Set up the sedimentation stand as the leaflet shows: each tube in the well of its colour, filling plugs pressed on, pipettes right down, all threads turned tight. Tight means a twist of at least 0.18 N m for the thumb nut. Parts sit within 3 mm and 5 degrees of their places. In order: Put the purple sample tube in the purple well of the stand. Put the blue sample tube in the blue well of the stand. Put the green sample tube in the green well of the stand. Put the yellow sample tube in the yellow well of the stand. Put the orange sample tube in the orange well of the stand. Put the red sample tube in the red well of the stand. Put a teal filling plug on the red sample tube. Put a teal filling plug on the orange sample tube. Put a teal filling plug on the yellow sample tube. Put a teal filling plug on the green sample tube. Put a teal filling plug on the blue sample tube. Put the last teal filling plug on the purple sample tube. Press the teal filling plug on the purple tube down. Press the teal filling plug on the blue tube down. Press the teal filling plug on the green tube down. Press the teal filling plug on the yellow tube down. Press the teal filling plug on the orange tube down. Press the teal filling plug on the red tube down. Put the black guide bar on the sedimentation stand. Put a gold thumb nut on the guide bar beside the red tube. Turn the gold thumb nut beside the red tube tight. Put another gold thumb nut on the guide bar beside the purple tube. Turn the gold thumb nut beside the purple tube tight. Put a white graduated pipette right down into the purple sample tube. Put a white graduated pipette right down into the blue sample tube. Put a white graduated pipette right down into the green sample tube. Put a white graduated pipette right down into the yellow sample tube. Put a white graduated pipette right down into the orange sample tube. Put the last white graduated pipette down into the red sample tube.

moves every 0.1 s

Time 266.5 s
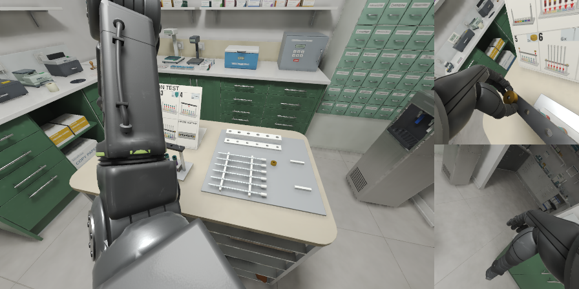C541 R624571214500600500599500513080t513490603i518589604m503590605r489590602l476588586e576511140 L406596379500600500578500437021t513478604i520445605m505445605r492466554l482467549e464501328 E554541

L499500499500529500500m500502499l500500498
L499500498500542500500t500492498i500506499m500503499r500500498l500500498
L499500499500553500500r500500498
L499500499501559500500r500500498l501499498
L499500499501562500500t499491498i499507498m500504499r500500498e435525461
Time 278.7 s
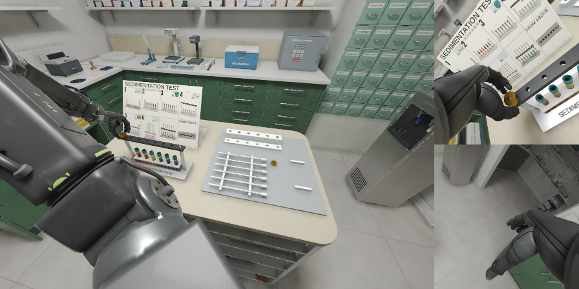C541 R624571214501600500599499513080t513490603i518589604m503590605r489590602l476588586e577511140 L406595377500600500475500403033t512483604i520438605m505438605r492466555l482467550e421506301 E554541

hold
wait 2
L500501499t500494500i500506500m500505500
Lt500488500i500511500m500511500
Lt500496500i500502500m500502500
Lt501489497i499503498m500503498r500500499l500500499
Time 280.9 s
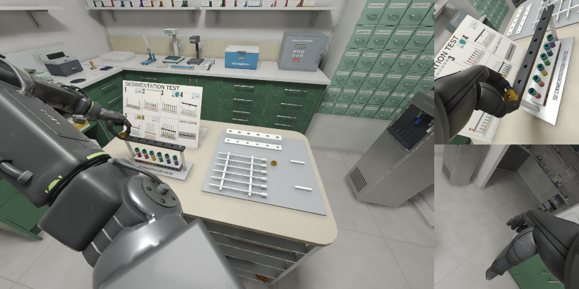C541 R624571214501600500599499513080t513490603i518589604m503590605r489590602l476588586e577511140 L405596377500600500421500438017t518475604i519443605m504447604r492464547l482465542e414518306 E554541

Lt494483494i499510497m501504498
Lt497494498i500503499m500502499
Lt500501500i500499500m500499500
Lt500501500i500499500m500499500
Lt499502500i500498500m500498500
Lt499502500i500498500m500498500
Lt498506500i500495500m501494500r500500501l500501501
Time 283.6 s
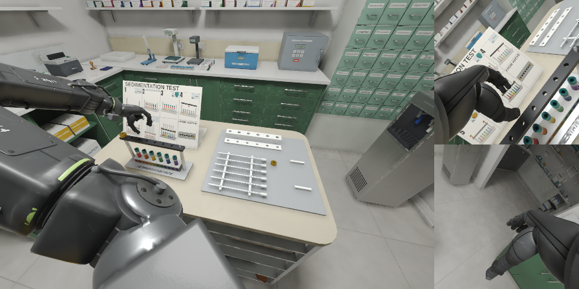C541 R624571214501600500599499513080t513490603i518589604m503590605r489590602l476588586e577511141 L431586376508599511446513417039t513486604i519435605m505435605r492467555l482467550e412511288 E554541

L532498498502503499500
L545499497502504499500
L558499496502505498500
L567500496503506498500
L571500495503506498500
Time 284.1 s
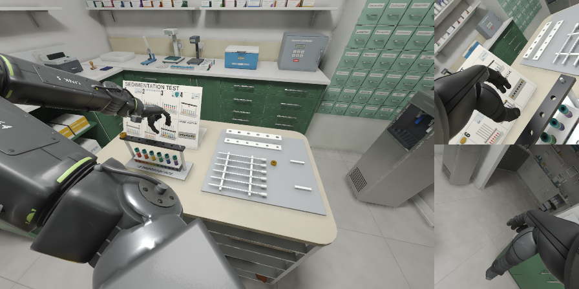C541 R624571214501600500599499513080t513490603i518589604m503590605r489590602l476588586e577511141 L451586375509599514441517421039t513486604i519435605m505435605r492467555l482467550e413509290 E554541

L572501495502506498500
L573502495502507497500
L573505495501507498500
L572508495501507498500
L571512495499507500500
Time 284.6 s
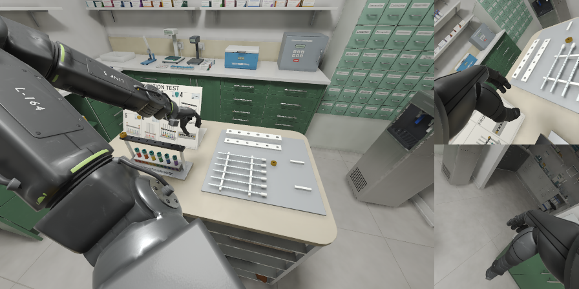C541 R624571214501600500599499513080t513490603i518589604m503590605r489590602l476588586e576511141 L480587373512598514435519427039t513486604i519435605m505435605r492467555l482467550e423504302 E554541

L571516495498507500500
L570520496498507501500
L570523496497507502500
L569524496497507502500e559502545
L569525496497507503500
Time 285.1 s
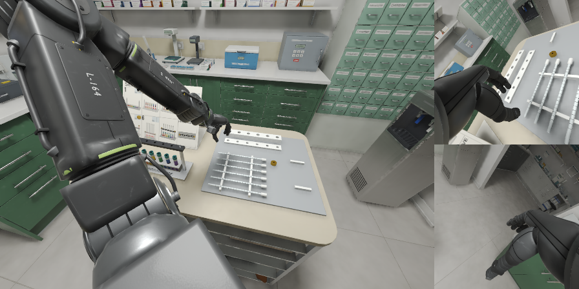C541 R624571214501600500599499513080t513490603i518589604m503590605r489590602l476588586e576511140 L508595372510599510427514433039t513486604i519435605m505435605r492467555l482467550e443501320 E554541

L569526496497507503500
L569526496497507503500
L569526496497507503500
L568526496497507503500
L569527496497507503500
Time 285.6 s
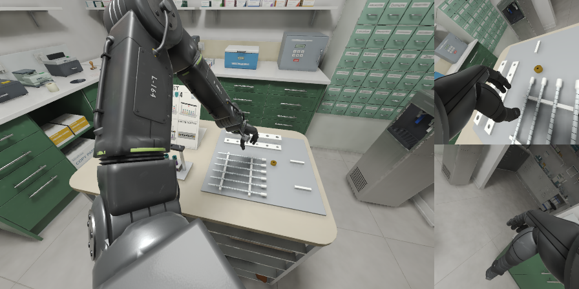C541 R624571214501600500599499513080t513490603i518589604m503590605r489590602l476588586e576511140 L535606371505600505421507440039t513486604i519435605m505435605r492467555l482467550e470505332 E554541

L568527496497507503500e562527515
L566526496497507502500e551532516
L561525496497507502500e539537517
L550524496498506501500e529537516
L538523497498504501500e520535514
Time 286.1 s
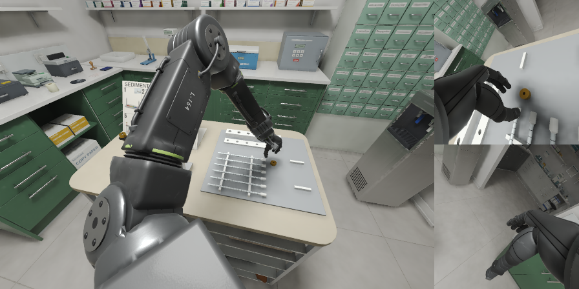C541 R624571214500600500599500513080t513490603i518589604m503590605r489590602l476588586e576511140 L559616369500600501415500447039t513486604i519435605m505435605r492467555l482467550e491516338 E554541

L524520498e509532514
L512516500
L504510501
hold
hold
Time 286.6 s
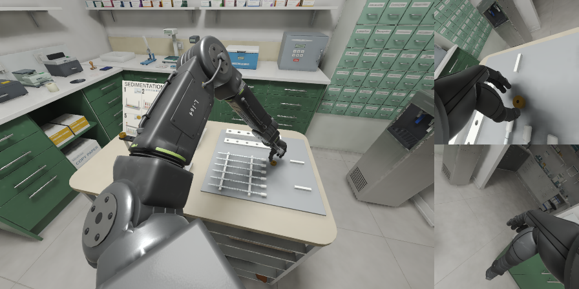C541 R624571214500600500599500513080t513490603i518589604m503590605r489590602l476588586e576511140 L563621369500600500415500448039t513486604i519435605m505435605r492467555l482467550e493524341 E554541

hold
L499501499
L499505499
L499511500e496515507
L499516500e494522510
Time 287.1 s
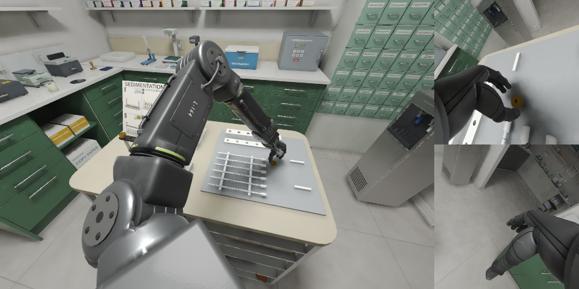C541 R624571214500600500599500513080t513490603i518589604m503590605r489590602l476588586e576511140 L563624369500600500415500448039t513486604i519435605m505435605r492467555l482467550e492526343 E554541

L499519500e494524510
L498517500
L499513500
hold
hold
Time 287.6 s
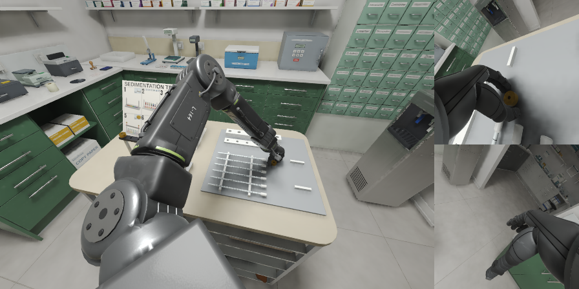C541 R624571214500600500599500513080t513490603i518589604m503590605r489590602l476588586e576511140 L563629369500600500415500448039t513486604i519435605m505435605r492467555l482467550e490533345 E554541

hold
hold
Lt500498500i500502500m500502500
Lt500492500i500508500m500508500
Lt500497500i500504500m500504500
Lt500494500r500500499
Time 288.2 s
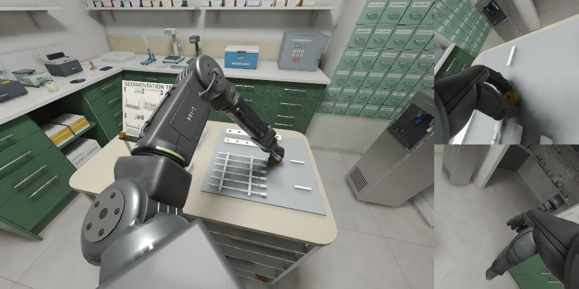C541 R624571214500600500599500513080t513490603i518589604m503590605r489590602l476588586e576511140 L563629369500600500415500448028t513480604i519440605m505440605r492467555l482467550e490534346 E554541

Lt499500500i500501500m500502500r499500500
Lt500497500i500504500m500505500
Lt500496500r500500501
Li500504500m500504500
Lt499500500i501500500m500501500
Lt500495499i500502500m500502499r500499499
Lt501490497i499504499m500505498r500500497l501500498
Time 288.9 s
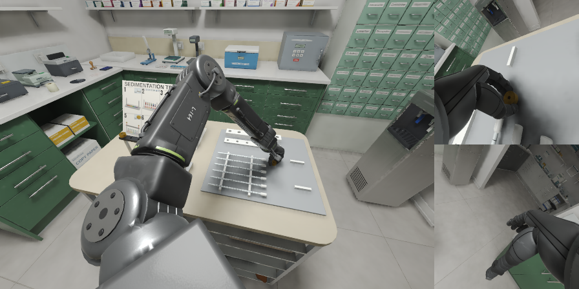C541 R624571214500600500599500513080t513490603i518589604m503590605r489590602l476588586e576511140 L563629369500600500415500448022t513478604i520443605m505444605r492466555l482467550e490534346 E554541

Lt501492498m500504498
L499499499t501492498i500505499m500505498
L498493499r500500498l501500498
L498486499t500492498m500505499r500500498
L495476499501499500500t500491498r500500498l500500498
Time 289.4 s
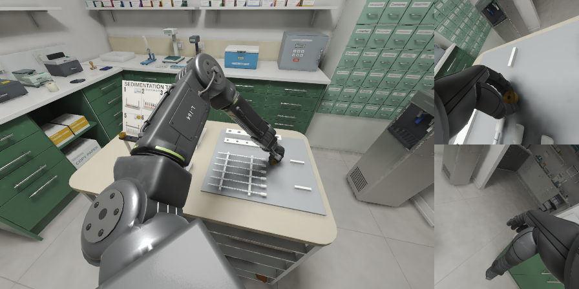C541 R624571214500600500599500513080t513490603i518589604m503590605r489590602l476588586e576511140 L563628369500600500415500448019t513477604i520445605m505445605r492467552l483467547e490532345 E554541

L490469498501497500500r500500498l500500498e483481497
L482466497501493499500m500505498r500500498
L474467496501489498500t501490498i499505499m500506498r500500498l500500498
L471473496501488498500t501488497i499506498r500499498l500499498
L474479497501489498500
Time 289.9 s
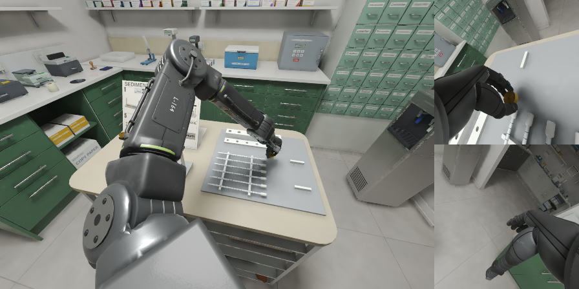C541 R624571214500600500599500513080t513490603i518589604m503590605r489590602l476588586e576511140 L558617369502600501419502441019t513477604i520445605m505445605r492467549l482467544e478526345 E554541

L482487498
Lt501489497i499505499r499499499l500499499
hold
hold
L499499499
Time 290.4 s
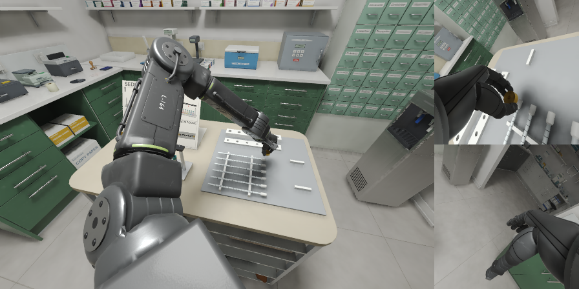C541 R624571214500600500599500513080t513490603i518589604m503590605r489590602l476588586e576511140 L552613368503600502424503435019t513477604i520445605m505445605r491465547l482465543e472525345 E554541

Lt501490497r500499499
hold
hold
L499499499r500499500
L498499499t501489497
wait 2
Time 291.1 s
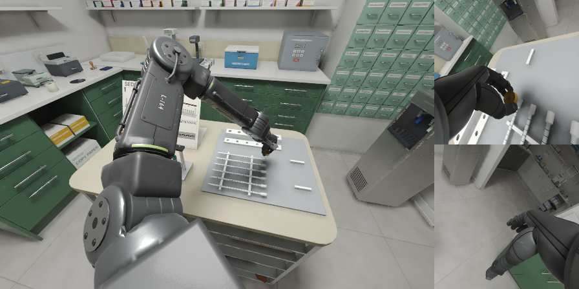C541 R624571214500600500599500513080t513490603i518589604m503590605r489590602l476588586e576511140 L552612368503600502424503435019t513477604i520445605m505445605r492464547l482465542e472525345 E554541

hold
hold
R499497499e502498500 L499497500e502497500
R499491499e502492500 L499490500e502491500
R499482499e502483500 L499481499e502482500
R499473499e500475501 L499472499e502474499
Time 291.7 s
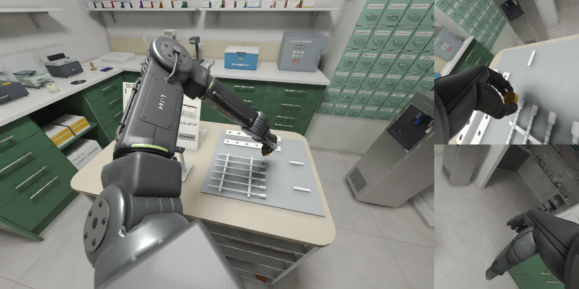C541 R624571214500600500599500513080t513490603i518589604m503590605r489590602l476588586e576512140 L552612368503600502424503435019t513477604i520445605m505445605r492464547l482465542e472526345 E554541

R499467499e499471501 L499467499e501469499
R499466499e499470501 L499467499e501469499
R499470499e501471501 L499471499e502472500
R499479499e503475501 L499479499e503478502
Le503487502
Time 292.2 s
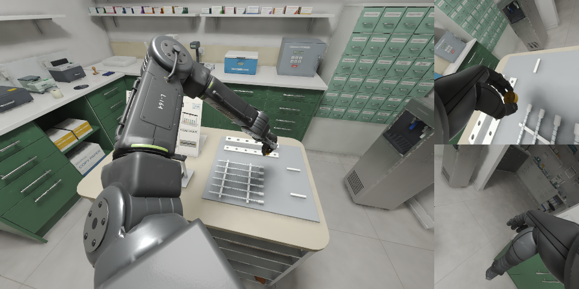C541 R624570214500600500599500513080t513490603i518589604m503590605r489590602l476588586e576512140 L552612368503600502424503435019t513477604i520445605m505445605r492464547l482465542e472526345 E554541

hold
hold
hold
hold
L491496499500496500500
L483494498500493500500
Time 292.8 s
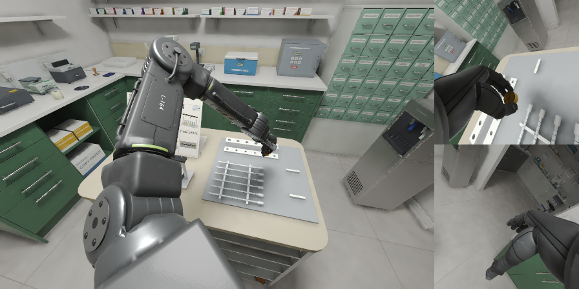C541 R624571214500600500599500513080t513490603i518589604m503590605r489590602l476588586e576512140 L551613368503600502425503434019t513477604i520445605m505445605r492464547l482465542e471526345 E554541

L471491497500488500500
L461488496500485500500
L450485495500481501500
L443484494499478501500
L439483493499476501500
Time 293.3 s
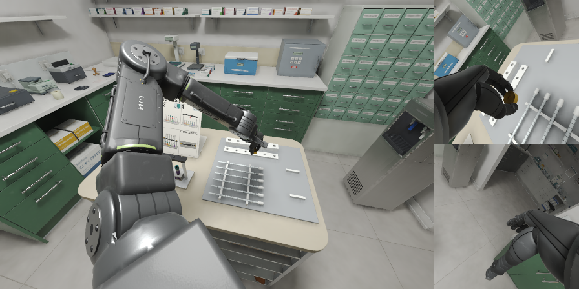C541 R624571214500600500599500513080t513490603i518589604m503590605r489590602l476588586e576512140 L536608367502600503440503420019t513477604i520445605m505445605r492464547l482465542e455527343 E554541

L437483493499475501500e442513483
L437485492499475501500e449505479
L437487491499475501500e461488474
L437489491499475502500e470472470
L436490492499474502500e477463466
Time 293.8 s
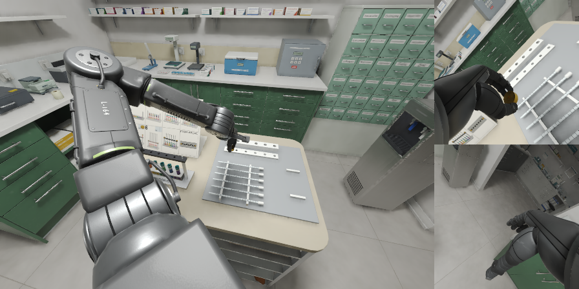C541 R624571214500600500599500513080t513490603i518589604m503590605r489590602l476588586e577511140 L512602364502600502470503405019t513477604i520445605m505445605r492464547l482465542e435527335 E554541

L434493493499474502500e480462464
L434495494499473501500e482465463
L433497494499473501500e484469463
L434498494499474501500e486473464
L437499494499475501500e488477467
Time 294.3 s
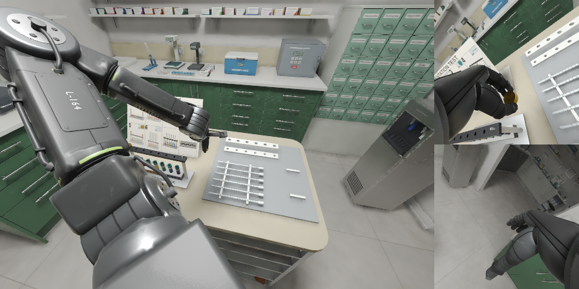C541 R624571214500600500599500513080t513490603i518589604m503590605r489590602l476588586e577511140 L487601362501600501505501400019t513477604i520445605m505445605r492464547l482465542e428513320 E554541

L441501494499476501500e490482471
L449505494499479501500e492487478
L457508495500483501500
L471510497500489500500
L483511498500494500500
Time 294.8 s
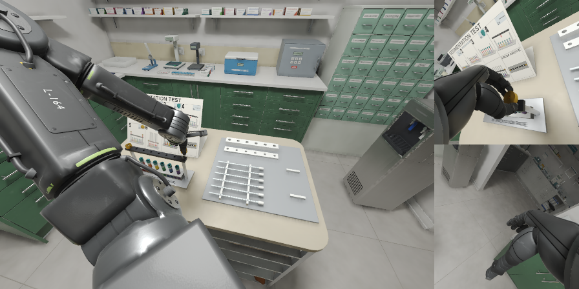C541 R624571214500600500599500513080t513490603i518589604m503590605r489590602l476588586e577511140 L468603361500600500530500405019t513477604i520445605m505445605r492464547l482465542e424509312 E554541

L492509499
hold
L499502499500499501500t502489497i499506498m500507497
hold
L499499499
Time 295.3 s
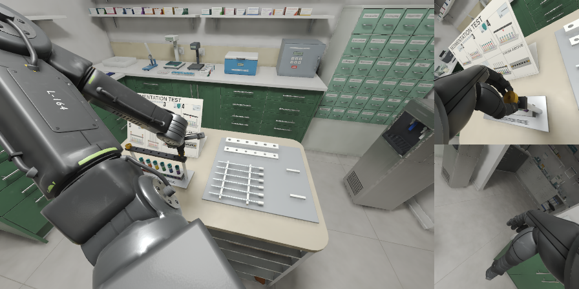C541 R624571214500600500599500513080t513490603i518589604m503590605r489590602l476588586e577511140 L466605360500600500533500406019t514477604i520445605m505446605r492464547l482465542e424510313 E554541

hold
hold
L498502500501500498500
L498505500502500497500
L498506500
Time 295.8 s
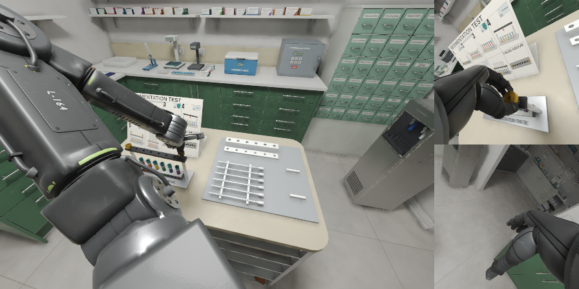C541 R624571214500600500599500513080t513490603i518589604m503590605r489590602l476588586e577511140 L465606361501600501533501406019t514477604i520445605m505446605r492464547l482465542e424510313 E554541

L498506499
L499506499
L499506499
L500506500
L499506500t500488497
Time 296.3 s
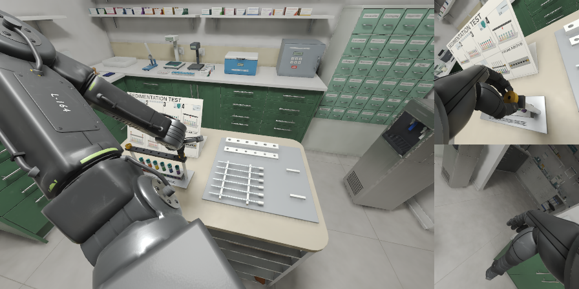C541 R624571214500600500599500513080t513490603i518589604m503590605r489590602l476588586e577511140 L465609361502600502533501406019t514477604i520445605m505446605r492464547l482465542e423512314 E554541

hold
L499503499
hold
Lt499487497m500504499
L499501500
hold
R499499500
hold
L499501500500502500500
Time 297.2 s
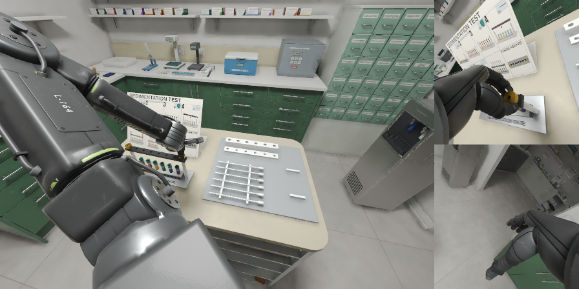C541 R624571214500600500599500513080t513490603i518589604m503590605r489590602l476588586e576511141 L465610361502600502533501406019t514477604i520445605m505446605r492464547l482465542e423513315 E554541

L499501500500511500500t499489497i499504499
L498501500500522500500
L498501500500538499500
L498501500500551499500
L498501500500560500500
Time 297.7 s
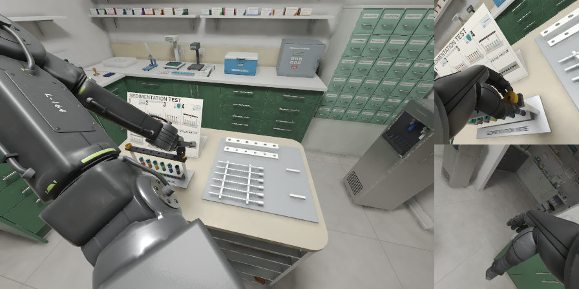C541 R624571214500600500599500513080t513490603i518589604m503590605r489590602l476588586e577511141 L466610361503600501500501400019t513478604i520446605m505447605r492464547l482465542e421511310 E554541

L498501500500565500500
L498501499500567500500
L497501499500568500500
L497501499500568500500e494515511
L497501499500568500500
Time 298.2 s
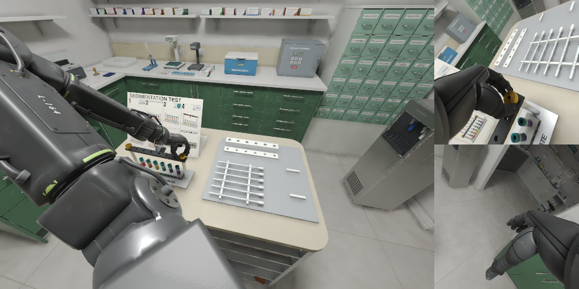C541 R624571214500600500599500513080t513490603i518589604m503590605r489590602l476588586e577511141 L466610361503600499421502438019t513478604i520445605m505446605r492464547l482465542e419511308 E554541

L497501499500569500500
L497501500500569500500
L497501500500568500500
L498501500500567501500
L498501500500563501500
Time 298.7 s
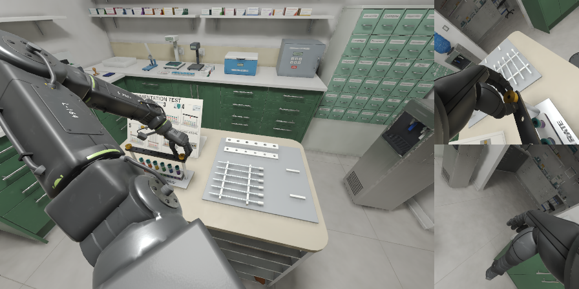C541 R624571214500600500599500513080t513490603i518589604m503590605r489590602l476588586e577511140 L465610361501600498404501527019t513476604i520444605m505445605r492464547l482465542e420521319 E554541

L498501500500556501500
L497501500499539500500
hold
Li499507498m500507497
hold
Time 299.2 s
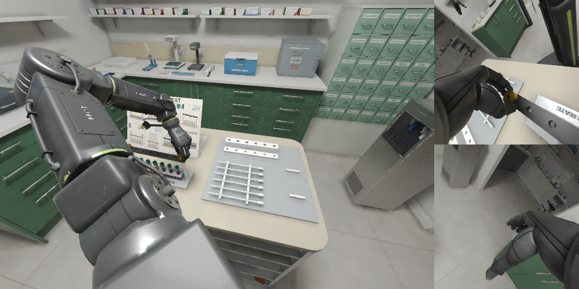C541 R624571214500600500599500513080t513490603i518589604m503590605r489590602l476588586e576511140 L465610361499600497429502570019t513476604i520444605m505444605r492464547l482465542e423527326 E554541

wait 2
Lt500496499i500503499m500504499
Lt501500500i500500501m500501500
Lt500501500i500499500m500499500
Lt500502500i500499500m500499500
L498501499t500503500i500498499m500498500
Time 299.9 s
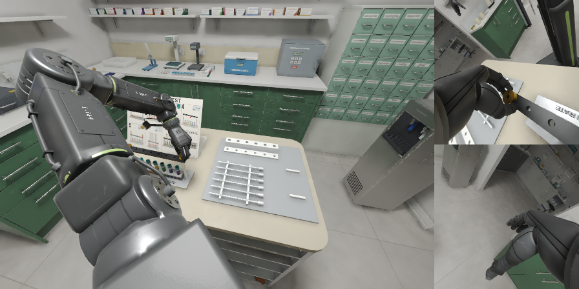C541 R624571214500600500599500513080t513490603i518589604m503590605r489590602l476588586e576511140 L465610361499600497429502571022t512477604i520442606m505442605r492464547l482465542e423527326 E554541

Lt500503500i500498500m500498500
Lt500504500i499496500m500497500
Li500498500m500497499
Li500499500
Lm500499500r500500501l500500501
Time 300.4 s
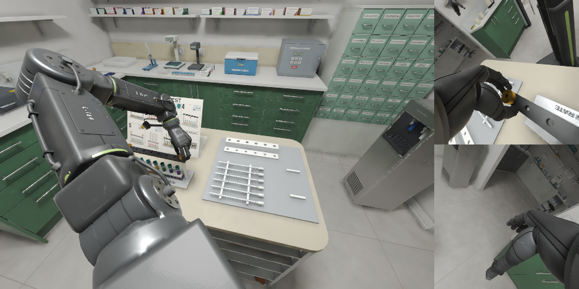C541 R624571214500600500599500513080t513490603i518589604m503590605r489590602l476588586e577511140 L465611361499600497429502571031t512481604i520439605m505437605r492464547l482465542e424527326 E554541

L500499499501494500500t500501500m500501500r500503503l500501502
L500498498503481500500t500502500r500501504l500502505
L499497498504465499500r500502504l500501503e489483478
L499497498503449499500r500500505
L499498498502437499500l501500501
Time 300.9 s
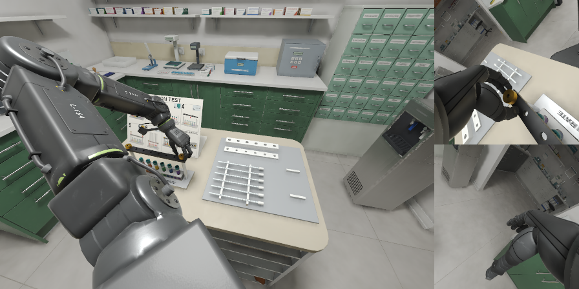C541 R624571214500600500599500513080t513490603i518589604m503590605r489590602l476588586e577511140 L465610361500600500408500538032t512483604i520439605m505438605r492466553l481467546e421523321 E554541

L499498498500429500500
L499499498500426500500r500500502l500500501
L499499498500424500500l500500501
L499499498500424500500l500500501
L498499498500424500500l500500501
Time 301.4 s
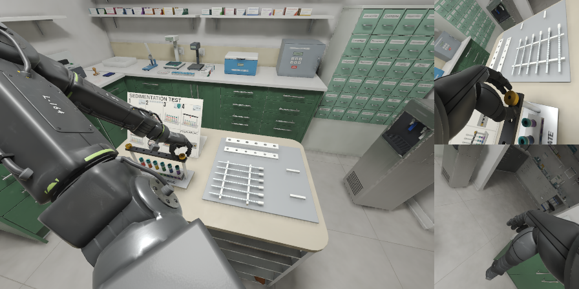C541 R624571214501600500599499513080t513490603i518589604m503590605r489590602l476588586e577511140 L466610361500600500419500441032t512483604i520439605m505438605r492466556l482467548e420511309 E554541

L498499498500424500500l500500501
L498499498501424500500l500500501e513491507
L498500498500424500500
L498500498500424501500l501500501
L499501498500424501500
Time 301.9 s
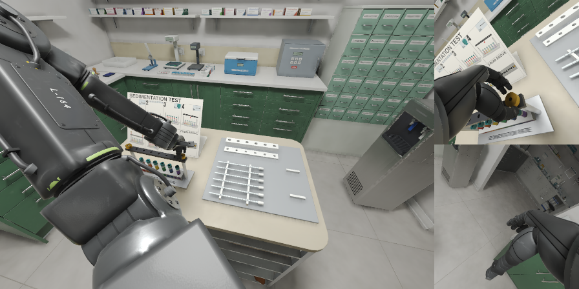C541 R624571214501600500599499513080t513490603i518589604m503590605r489590602l476588586e577511140 L465610362501600500510500401032t512483604i520439605m505438605r492466556l482467550e425508312 E554541

L499501497500425501500e515525542
L499500496499425501500t501500501e527520543
L499500497499425501500e542507541
L500500497499424501500e556495536
L502500498499424501500e565487529
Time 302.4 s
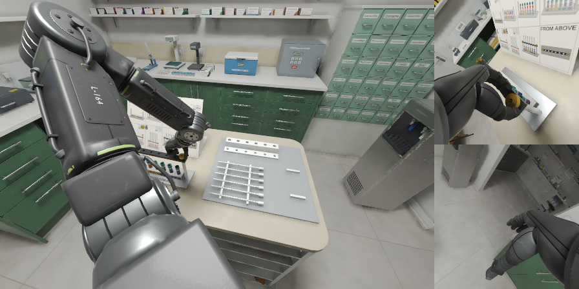C541 R624571214501600500599499513080t513490603i518589604m503590605r489590602l476588586e577511140 L464610361500600500591500459034t512485605i520439605m505438605r492466556l482467550e437512327 E554541

L503500498500427501500t501498500e568484522
L504500500500432500500e560488516
L504500500501446500500t501497499e544493511
L503500501501466499500t501497499e526498506
Lt500499500
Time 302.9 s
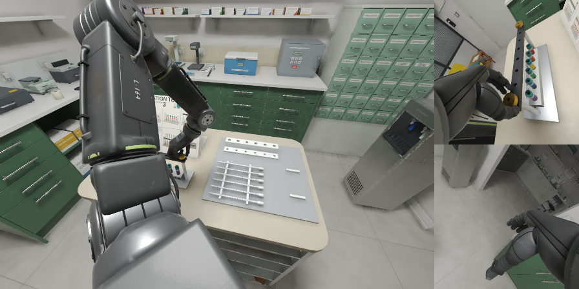C541 R624571214500600500599500513080t513490603i518589604m503590605r489590602l476588586e576511140 L465610361500600500594500533031t513482604i520439605m505438605r492466556l482467550e457508333 E554541

L500499500500494499500
Lt500501500
hold
hold
L501500499t500495500i500505500m500504500
L502500498
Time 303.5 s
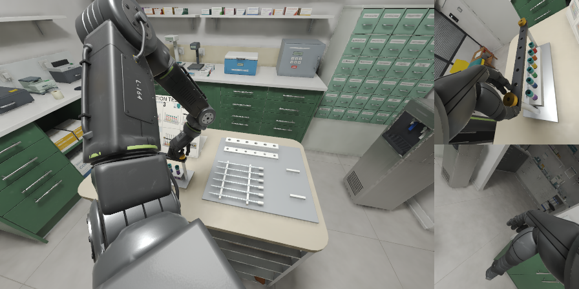C541 R624571214500600500599500513080t513490603i518589604m503590605r489590602l476588586e576511140 L465610361500600500593500536030t513482604i520440605m505439605r492466556l482467550e458508333 E554541

L502500498i500505500m500504500
Lt500496500i500505500m500504500
Lt499496500m500504500
L500500499500502500500t499500500i499501500m500502500
L500500499500511500500t500496499i499503499r500500499
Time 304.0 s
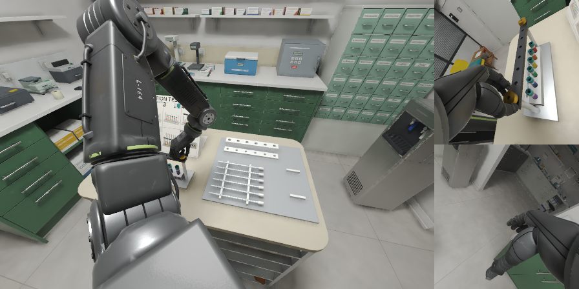C541 R624571214500600500599500513080t513490603i518589604m503590605r489590602l476588586e576511140 L466610361500600500593500536021t513478605i521444606m505444605r492466556l482467550e458508333 E554541

L500500499500523500500t501491497i499505498m500503498r500500497l500500498
L499499499500539500500t501490497i499506498e495491492
L499499499500552500500t500493498i499505499m500502499e479494489
L499499499500561500500r500500498l500500498e468496486
L500499499500566499500t500491498m500503499r500500498e457500483
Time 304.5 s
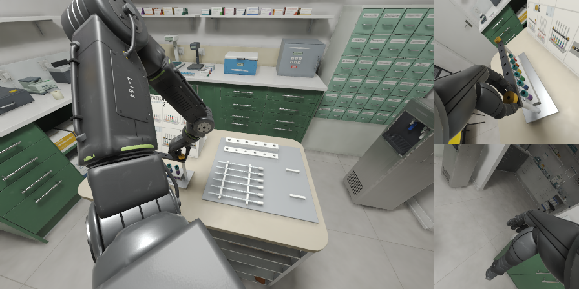C541 R624571214500600500599500513080t513490603i518589604m503590605r489590602l476588586e576511140 L465610361500600500599500484020t513477604i520445605m505444604r492466553l482467547e453506330 E554541

L500499498500568499500t500490497i499506498r500500498l501500498e450503479
L500500498501569499500t500488497m500503499r500500498l501499498e449503475
L501500498501569500500r500500498
L501500498501569500500i500505499r500500498l500500498
L500499498501569500500r500500498l500500498
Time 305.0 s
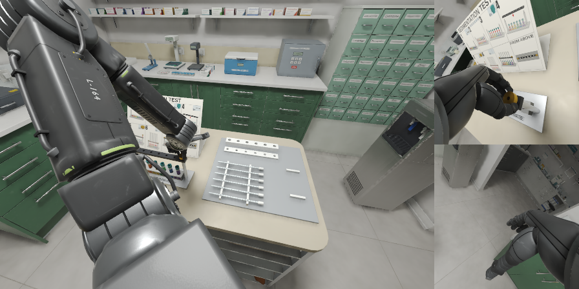C541 R624571214500600500599500513080t513490603i518589604m503590605r489590602l476588586e577511140 L466610361500600500545500411019t513477604i520446605m505445604r492466550l483466545e437505321 E554541

L499499498500570500500
L499499498500570500500
L498500498500570500500
L498500498501569500500i499504499r500499499l500499500
L498500499501569500500
